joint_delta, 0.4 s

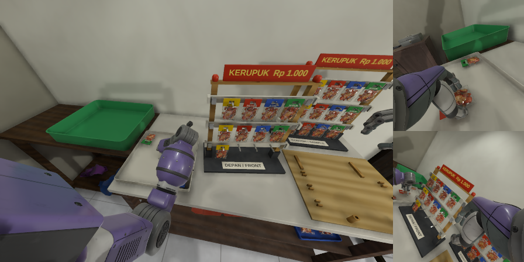R joints 94 54 -41 77 111 -67 -46, 616 -242 1043, 23 36 -91, 48 77 42, 30, tips 15 24 124, 21 69 125, 3 69 125, -12 70 121. L joints 49 1 10 94 -44 -101 95, 500 377 760, 27 12 -96, 38 -92 -1, 48, tips 15 -15 124, 24 -78 125, 6 -79 125, -10 -41 61. Torso joints 383. Base. Head 29 40. Camera 175 42 1271, 67 37 -64, 49 -87 0

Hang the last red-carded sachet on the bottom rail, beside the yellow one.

R502500500500500499501500t500499500i500501500m500500500r499500501 L399551351651421474365485t500496500i500502500m500502500r500500501 T499 B500500500 E500500
